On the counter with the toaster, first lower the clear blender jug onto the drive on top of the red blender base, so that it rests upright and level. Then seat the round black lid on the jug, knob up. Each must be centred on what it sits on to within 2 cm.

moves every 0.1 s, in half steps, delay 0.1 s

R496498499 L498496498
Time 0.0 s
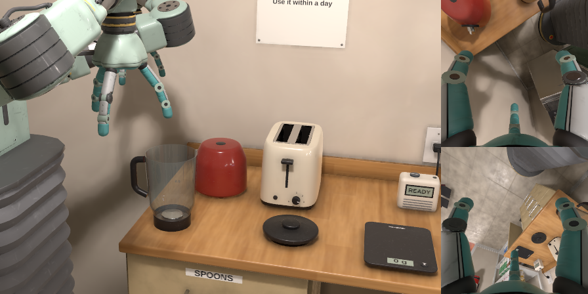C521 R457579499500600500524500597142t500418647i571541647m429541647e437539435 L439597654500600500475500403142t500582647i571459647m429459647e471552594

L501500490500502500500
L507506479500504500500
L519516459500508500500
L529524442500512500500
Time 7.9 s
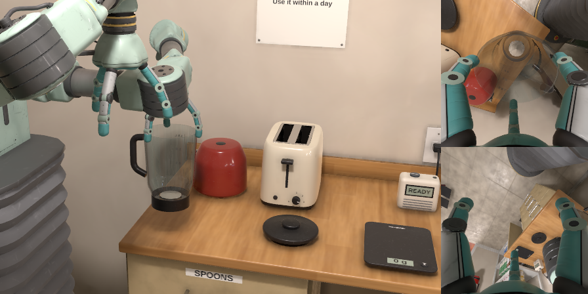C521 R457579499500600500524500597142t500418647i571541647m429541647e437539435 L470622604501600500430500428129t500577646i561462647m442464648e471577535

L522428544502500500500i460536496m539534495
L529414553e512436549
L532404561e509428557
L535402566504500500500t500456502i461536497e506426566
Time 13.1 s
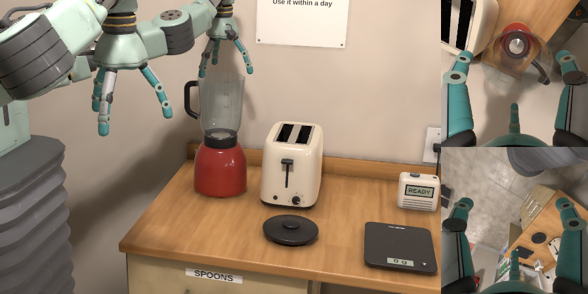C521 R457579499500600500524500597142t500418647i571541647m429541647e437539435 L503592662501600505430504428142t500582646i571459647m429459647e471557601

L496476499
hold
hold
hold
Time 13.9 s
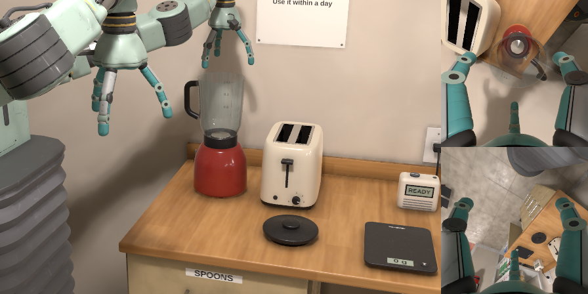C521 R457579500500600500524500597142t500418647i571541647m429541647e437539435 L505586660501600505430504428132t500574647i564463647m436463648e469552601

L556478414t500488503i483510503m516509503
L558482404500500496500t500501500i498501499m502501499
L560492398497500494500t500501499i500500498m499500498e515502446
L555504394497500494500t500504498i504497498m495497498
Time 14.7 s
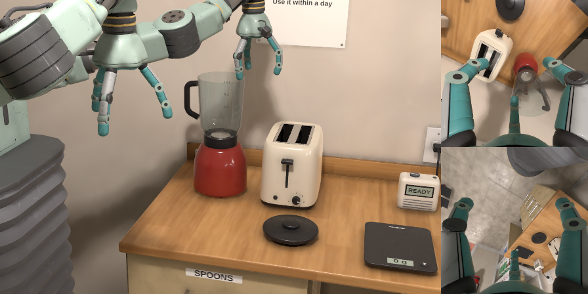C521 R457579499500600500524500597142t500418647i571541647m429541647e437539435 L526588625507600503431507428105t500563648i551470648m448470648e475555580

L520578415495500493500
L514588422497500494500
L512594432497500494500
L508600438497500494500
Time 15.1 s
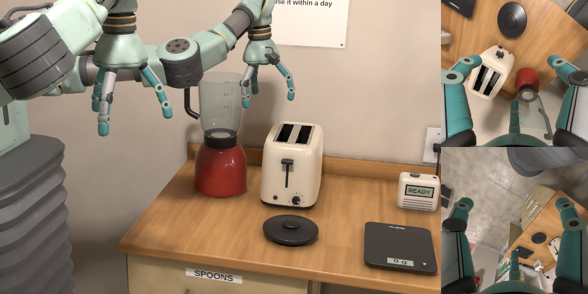C521 R457579499500600500524500597142t500418647i571541647m429541647e437539435 L530603610511599500431508428120t500569646i559466647m441466646e477569565

L505604445497500494500e493598457
L504606449497500494500
L504608455495500495500
L507610461495500495500
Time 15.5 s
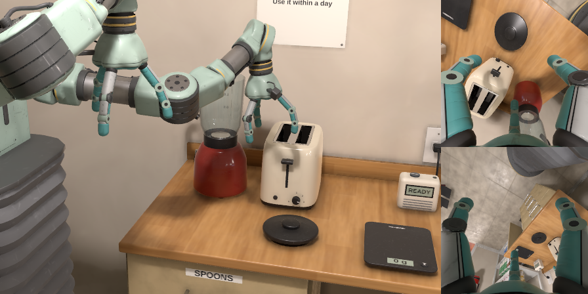C521 R457579499500600500525500597142t500418647i571541647m429541647e437539435 L532623600514599499431509428121t500569646i559466647m441466646e476586556

L510612467497500494500
L512612468497502494500
L517612472
L521610475498500496500
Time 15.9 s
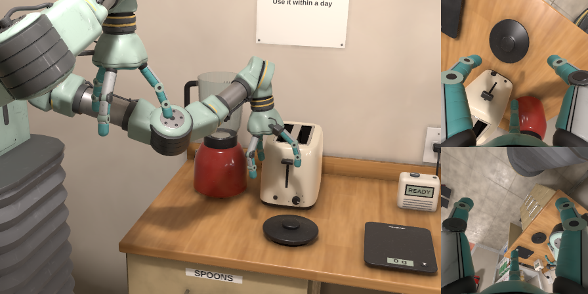C521 R457579499500600500524500597142t500418647i571541647m429541647e437539435 L535644594517598496431509428121t500569646i559466647m441466646e472605554

L524602481500500496500
L526588485
L523566489
L517544492
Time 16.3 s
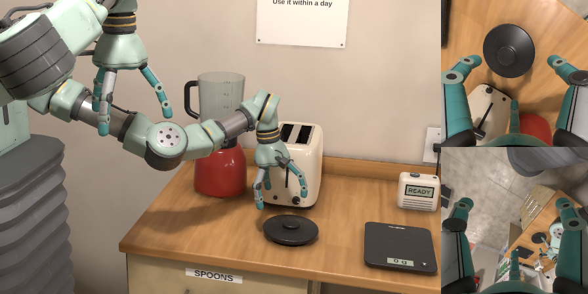C521 R457579499500600500524500597142t500418647i571541647m429541647e437539435 L540663591518598496431510428121t500569646i559466647m441466646e469615557

L509520495
hold
L498496500
hold
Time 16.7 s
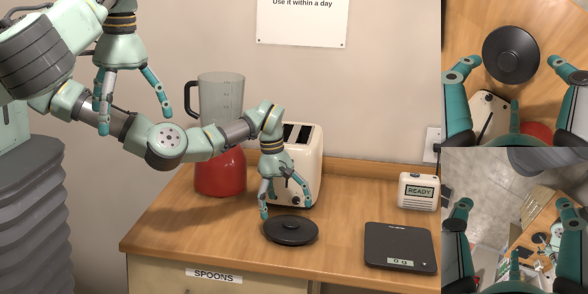C521 R457579499500600500524500597142t500418647i571541647m429541647e437539435 L542668590519598496431510428121t500569646i559466647m441466646e469616559

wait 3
L496494500
hold
hold
L496512499
L496530499
L496548497498498500500
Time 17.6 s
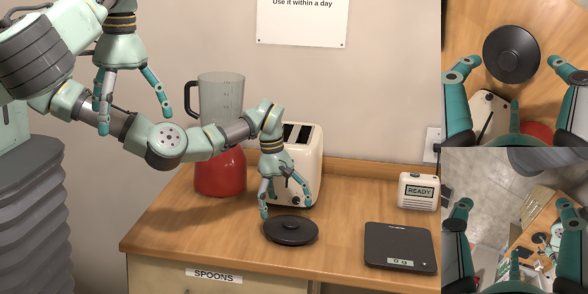C521 R457579499500600500525500597142t500418647i571541647m429541647e437539435 L542668590519598496431510428121t500569646i559466647m441466646e469617560

L496554499
L496548497
L496536497
L496524499
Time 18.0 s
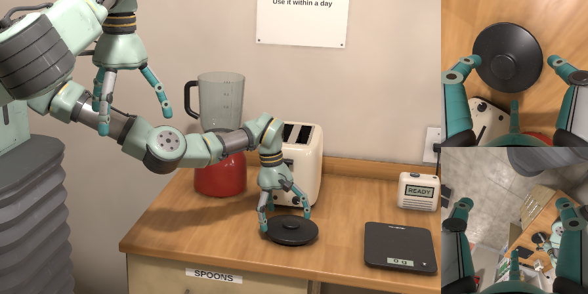C521 R457579499500600500524500597142t500418647i571541647m429541647e437539435 L542678590518598495432509428121t500569646i559466647m441466646e467619562

L496520499
hold
L496502499
hold
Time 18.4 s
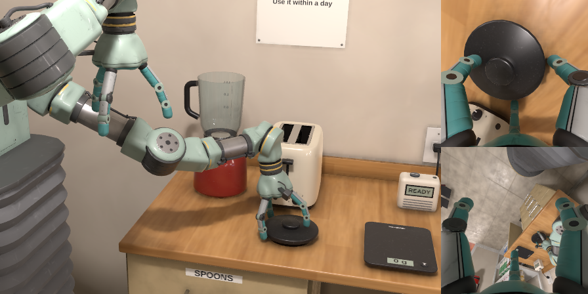C521 R457579499500600500524500597142t500418647i571541647m429541647e437539435 L542682590518598495432509428121t500569646i559466647m441466646e467621563

hold
L496496499
Lt500494500i497502500m504502500
Lt500493500i496502500m505503500
Li496502500m505503500
Li496502500m505503500
Li496502500m505503500
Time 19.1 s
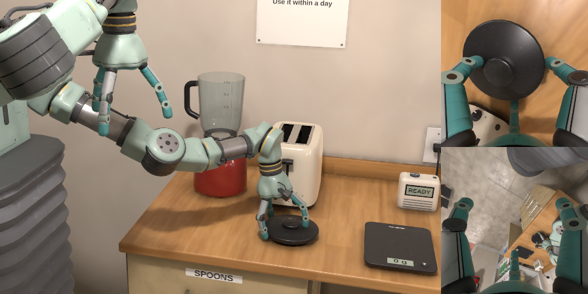C521 R457579499500600500524500597142t500418647i571541647m429541647e437539435 L542683590519598495432509428110t500562646i556468647m445468646e467621563

Li496502500m505503500
Lt500502500i499501500m502501500
Lt500492501i487508501m514508501
Lt500480500i474515498m527515498
Lt500473499i464520495m536520495
L496492499
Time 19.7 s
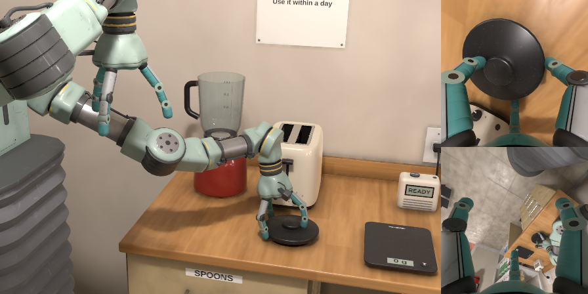C521 R457579499500600500524500597142t500418647i571541647m429541647e437539435 L542683590519598495432509428104t500561647i553470647m448471646e467621563

L496480499t500475498m534518494
L494464499i465518495m534517494
L488444498
L481434496
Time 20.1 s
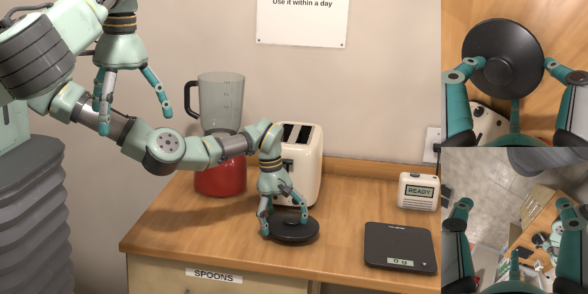C521 R457579500500600500524500597142t500418647i571541647m429541647e437539435 L542679590519598495432509428102t500560647i553470647m449474647e467620562

L481438496m534512494
L484450498i465520495m534509495
L488470498
Li465521495m534508494
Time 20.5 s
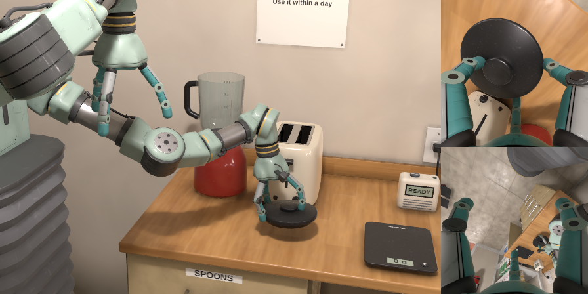C521 R457579499500600500525500597142t500418647i571541647m429541647e437539435 L539669590519598495432510428101t500559647i554469647m450476647e467619557

hold
hold
L490480499
L482460502m533509495
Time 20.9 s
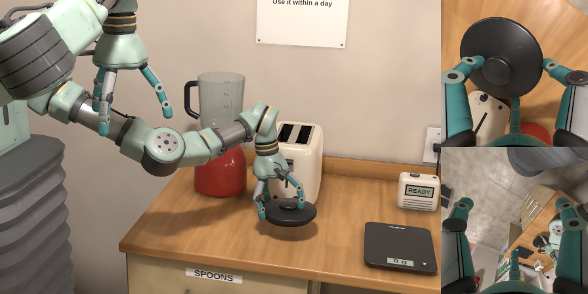C521 R457579499500600500525500597142t500418647i571541647m429541647e437539435 L539669590519598495432509428101t500558647i555470647m451475647e467619557

L472432503
L465414506m534508494
L461396509
L459386513
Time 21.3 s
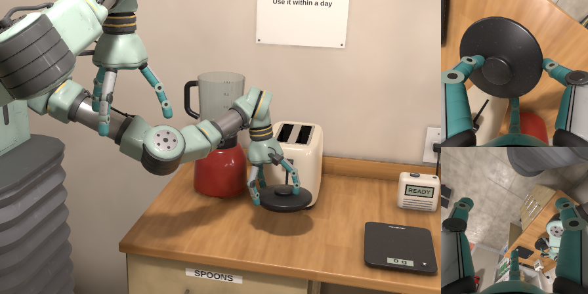C521 R457579499500600500524500597142t500418647i571541647m429541647e437539435 L534657591519598495432510428101t500558647i556470647m452474647e467616553

L460380515502500502500
L460378519
L463376525t501480498i462519495m533509494
L463378529
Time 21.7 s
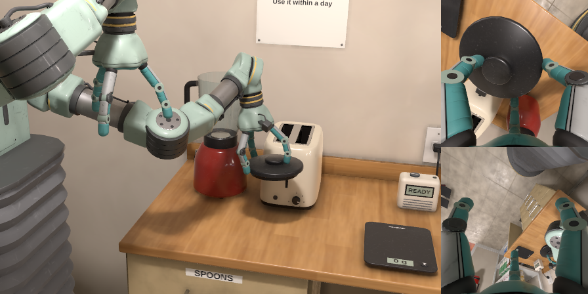C521 R457579499500600500524500597142t500418647i571541647m429541647e437539435 L528636594519598496432511428101t500557647i557470646m453473647e471604548

L464378535
L465380539502500502500
L468382546
L468388552502500502500
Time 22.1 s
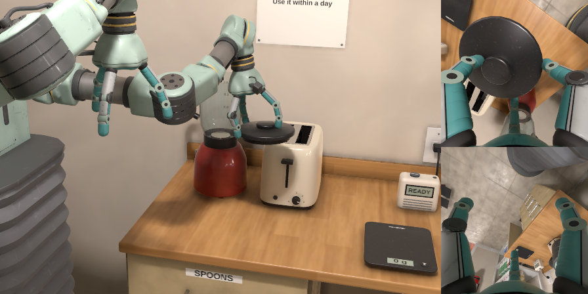C521 R457579499500600500524500597142t500418647i571541647m429541647e437539435 L522615601519598497432511428101t500557647i557470646m453472647e475584547

L467392561t501481499i461519495m532509494
L466398567502500502500
L463404575
L460414584
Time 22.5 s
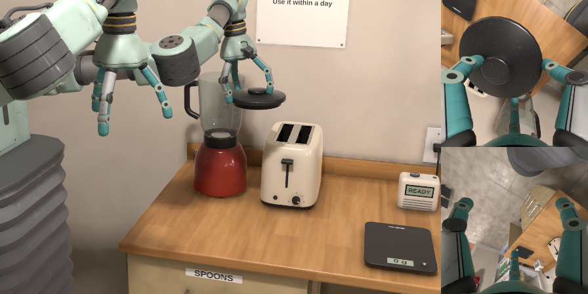C521 R457579499500600500524500597142t500418647i571541647m429541647e437539435 L516596612518598498431511428101t500557647i557469646m453472647e476565554

L457430594502500500500
L456444602t501482499i461518495m532508495
L453462609e489458590
L451478611502500500500
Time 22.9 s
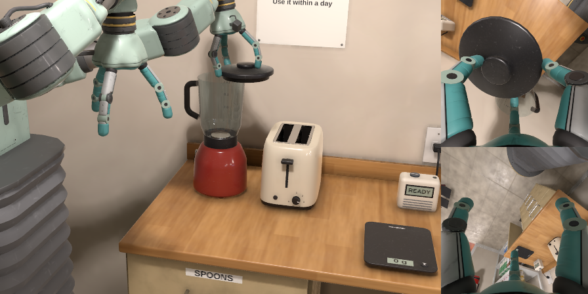C521 R457579499500600500524500597142t500418647i571541647m429541647e437539435 L509584630517598498431511428101t500557647i557469646m453472647e474552568

L449496611
L451508609t501483499i460518495
L452518601t501483499m532507495
L457522588t501483499
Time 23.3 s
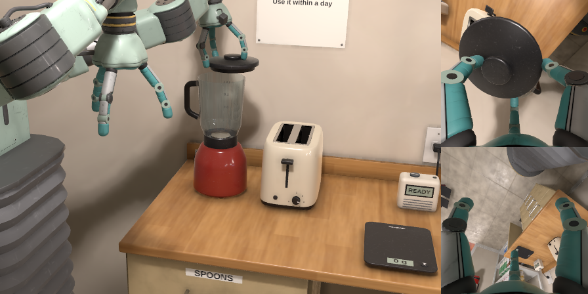C521 R457579500500600500525500597142t500418647i571541647m429541647e437539435 L501584651517599499431511428101t500557647i556469646m452472647e472547585

L466522565t501483499
L475516545t501483499
L485508522t501483499
L491500507502500500500t502484499i460518495
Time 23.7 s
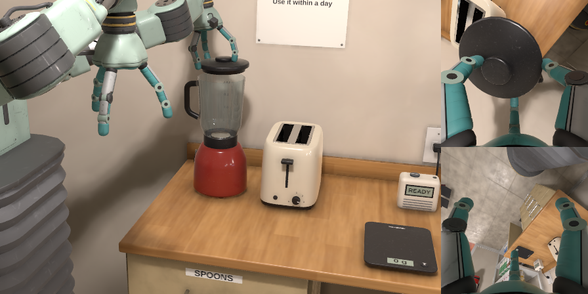C521 R457579500500600500524500597142t500418647i571541647m429541647e437539435 L495588663517598499431511428101t500557647i556469646m452472647e470550597

Lt502484499
Lt502484499m532506495
Lt502484499
Lt502484499m531506495
Lt502484499i460517495
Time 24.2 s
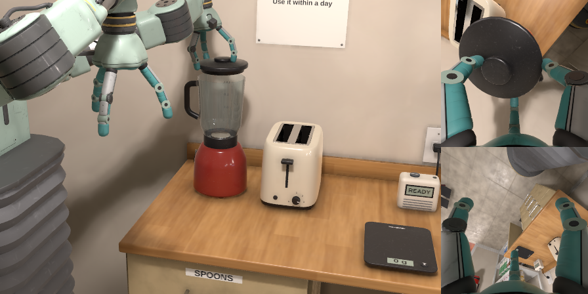C521 R457579499500600500524500597142t500418647i571541647m429541647e437539435 L495588663517599500431512428101t500557647i556469646m452472647e470550598

Lt502484499
Lt502485499m532506495
Lt502485499
Lt502485499m532505495
Lt502485499
Lt502485499
Lt502485499
L496504499t502485499i459517495
L494516499t502485499m532506495
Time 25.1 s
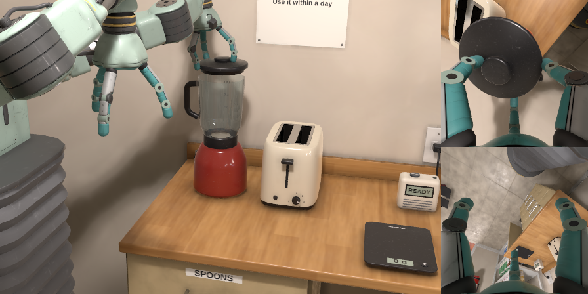C521 R457579499500600500524500597142t500418647i571541647m429541647e437539435 L495589663517599500431512428101t500557647i556469646m452472647e470550598

L492524497t502485499
L492524497t502485500
L494520497t502485500
L496516499t502485499
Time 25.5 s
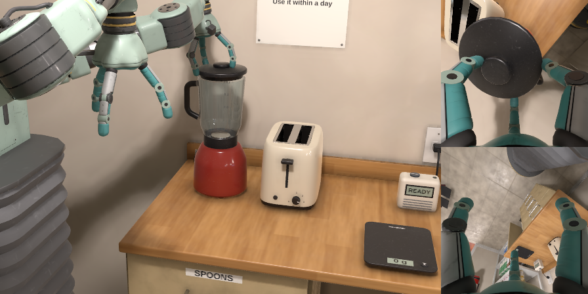C521 R457579499500600500524500597142t500418647i571541647m429541647e437539435 L494593663517599500431512428101t500557647i556469646m452472647e471553597

L496514499t502485499
L494516499t502485499
L496512499t502485499
Lt502485499i459517495
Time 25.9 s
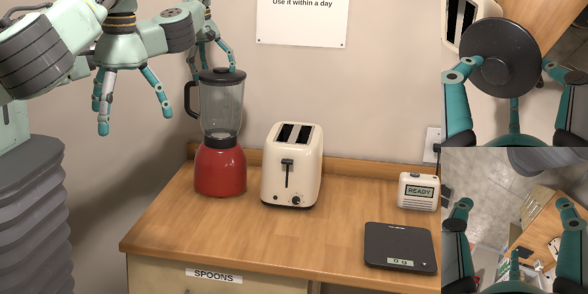C521 R457579499500600500524500597142t500418647i571541647m429541647e437539435 L494597663517599500431512428101t500556647i556468646m452472647e472556597

Lt502486499
Lt502486499
Lt502486499
Lt502486499
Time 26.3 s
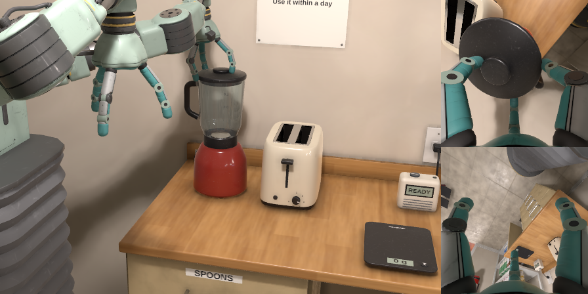C521 R457579499500600500524500597142t500418647i571541647m429541647e437539435 L494597663517599500431512428101t500556647i556468646m452471647e472557597

L498504498t501493500i479509500m516505499
Lt500500501i500500501m500500501
Lt500502500i501499500m499499500
Lt500503500i502499500m498499500
Lt500504500i502499500m497498500
Lt500508500i504497501m492495500
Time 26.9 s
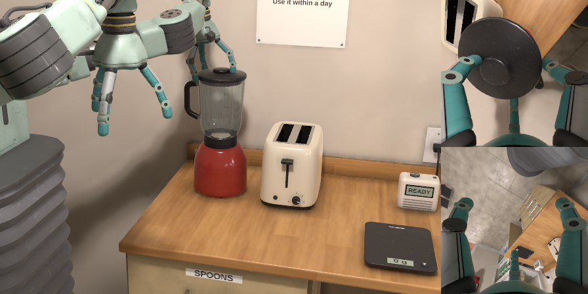C521 R457579499500600500524500597142t500418647i571541647m429541647e437539435 L494597663517598500431512428106t500558647i559466646m450471647e472557597

Lm493496500
Li503498500
Li501499500
Lm499500500
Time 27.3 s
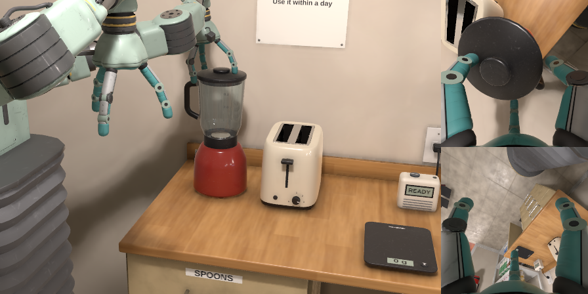C521 R457579499500600500524500597142t500418647i571541647m429541647e437539435 L494598663518598499431512428120t500566647i563463647m443466647e472557597

L496488499
L496474499
L493454495i499501500
L487434490i497502500e485448496
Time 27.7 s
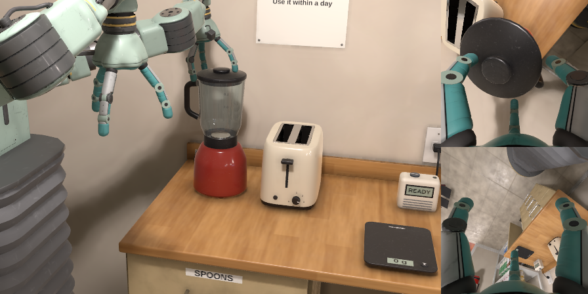C521 R457579500500600500524500597142t500418647i571541647m429541647e437539435 L494595663517598499431512428121t500566647i564463647m442466647e472556597

L468428474i495503500
L442436453i495503500
L424454437
L421472431
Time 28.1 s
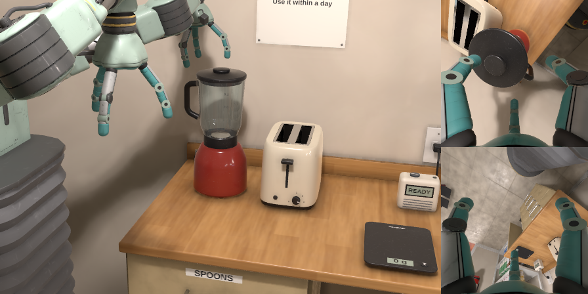C521 R457579500500600500524500597142t500418647i571541647m429541647e437539435 L488584658518598500431512428118t500566647i559466647m442466647e470545592

L430484440
L446492454
L464496472
hold
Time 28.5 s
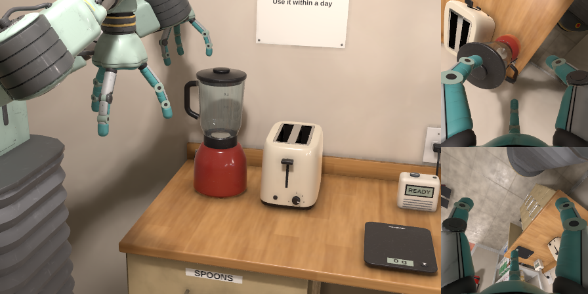C521 R457579499500600500524500597142t500418647i571541647m429541647e437539435 L476581648518598500431513428117t500566647i558466647m442466647e469539581

L491498495
hold
hold
hold
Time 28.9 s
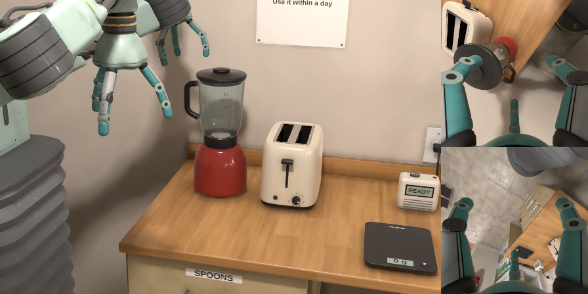C521 R457579500500600500524500597142t500418647i571541647m429541647e437539435 L475582647517598500431512428117t500566647i558466647m442466647e469538579

hold
L498496498
hold
hold
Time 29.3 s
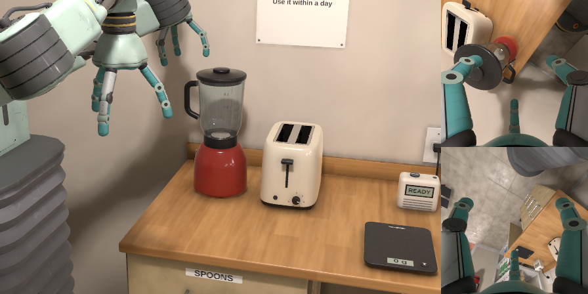C521 R457579499500600500524500597142t500418647i571541647m429541647e437539435 L475581647517598500431512428117t500566647i558466647m442466647e469538579

hold
hold
hold
hold
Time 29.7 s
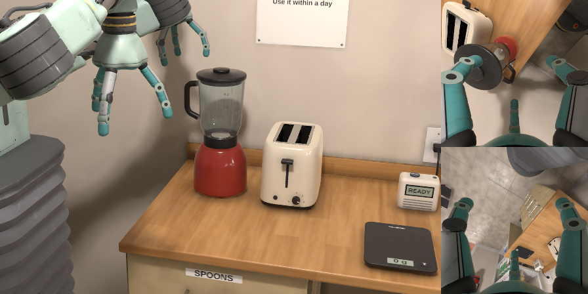C521 R457579499500600500524500597142t500418647i571541647m429541647e437539435 L475581647517598500431512428117t500566647i558466647m442466647e469538579

done
